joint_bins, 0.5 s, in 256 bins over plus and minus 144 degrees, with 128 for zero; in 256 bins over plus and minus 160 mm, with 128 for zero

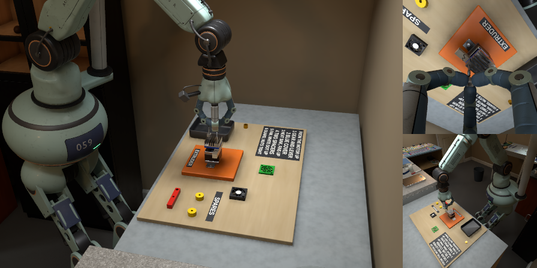R joints -14 25 99 -3 47 -111, 475 126 145, 0 0 -100, -60 80 0, 6, tips 0 -11 132, 9 6 131, -10 6 131. Torso joints 251. Base. Camera 1110 -698 717, -56 67 -49, 78 63 -3

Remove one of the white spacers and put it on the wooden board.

135 124 139 129 121 133 0 128 128 128 128 128 128 128 128 128 128 128 128 128
